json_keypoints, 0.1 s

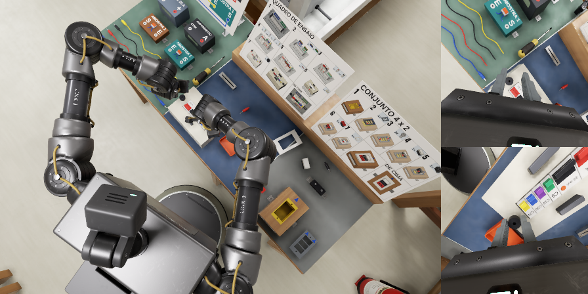R 480 88 955, 0 0 -100, 71 71 0, 26. L 548 289 1041, 43 15 -89, 44 -90 7, 31. Base. Camera 218 -131 2184, 17 12 -98, 55 -83 0
{"right": {"points": [479.7, 87.9, 1074.8, 463.8, 71.5, 954.8, 496.2, 104.0, 954.8]}, "left": {"points": [496.2, 271.7, 1147.4, 559.3, 266.2, 1042.3, 536.8, 312.2, 1038.9]}, "base": [0.0, 0.0, 0.000]}

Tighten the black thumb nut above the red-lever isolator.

{"right": {"points": [479.6, 88.4, 1072.9, 467.9, 76.4, 952.9, 491.4, 99.9, 952.9]}, "left": {"points": [506.1, 263.6, 1147.0, 560.7, 269.1, 1037.2, 526.9, 307.7, 1034.4]}}
